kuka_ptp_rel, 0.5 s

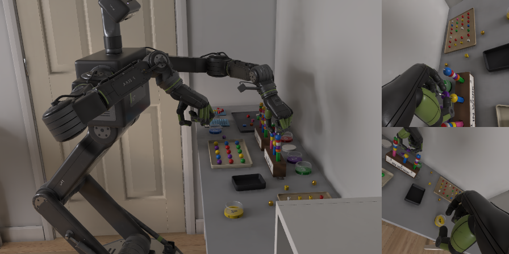R joints 82 80 -57 132 81 -82 43, 390 -286 238, 0 1 -100, 99 16 0, 13, tips 17 27 106, 18 67 107, 7 44 74, -10 40 66, -21 39 60. L joints 85 15 -83 68 77 -59 9, 610 -15 123, -1 4 -100, -71 70 3, 5, tips 18 -31 107, 18 -60 108, 6 -44 71, -10 -41 63, -21 -39 58. Torso joints 373. Base. Camera 673 -1431 660, -24 91 -34, 97 24 -4

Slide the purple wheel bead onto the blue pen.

R: GRIP(13.1)
L: GRIP(11.5)
L: SET_thumb({thumb_x 0.1, thumb_y 6.1, thumb_z 3.3})
L: SET_index({index_x -0.2, index_y -6.5, index_z 1.5})
